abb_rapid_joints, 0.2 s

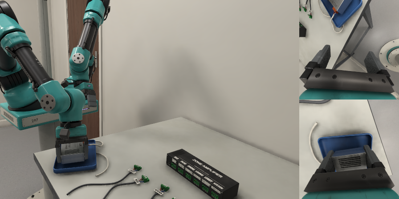R joints 6 47 89 135 -35 56, 687 -252 33, 23 -11 -97, -48 -88 -1, 74. L joints -35 40 119 84 -22 -143, 482 -71 118, 53 -21 -83, -85 -15 -50, 94. Camera 1327 -603 438, -64 72 -27, 74 67 5
T_ROB_R: MoveAbsJ [6.1,47.4,88.7,134.5,-35.3,56.3], vmax, fine, tool0;
T_ROB_R: g_MoveTo 73.8;
T_ROB_L: MoveAbsJ [-35.4,39.8,118.6,84.0,-22.2,-143.0], vmax, fine, tool0;
T_ROB_L: g_MoveTo 93.9;

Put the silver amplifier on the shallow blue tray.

T_ROB_R: MoveAbsJ [6.3,47.9,88.5,134.4,-35.2,56.4], vmax, fine, tool0;
T_ROB_R: g_MoveTo 64.0;
